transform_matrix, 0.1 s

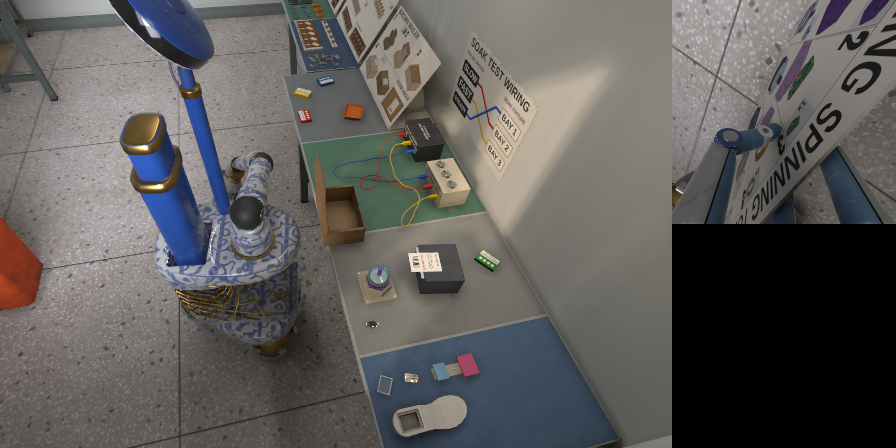R -145 519 216, -32 -5 -95, 93 17 -33, 0, tips 0 -12 145, 5 1 146, -4 1 146. Base. Camera 273 -845 1808, 6 60 -80, 100 -5 4
matrix: -0.177 0.930 -0.322 -0.145 0.984 0.169 -0.053 0.519 0.005 -0.326 -0.945 0.216; gripper: 0.000; thumb: 0.000 -0.012 0.145; index: 0.005 0.001 0.146; middle: -0.004 0.001 0.146
base: 0.000 0.000 0.000

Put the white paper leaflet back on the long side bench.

matrix: -0.177 0.952 -0.251 -0.165 0.984 0.171 -0.045 0.515 0.000 -0.255 -0.967 0.227; gripper: 0.036; thumb: 0.000 0.012 0.128; index: -0.029 -0.016 0.114; middle: 0.029 -0.017 0.113
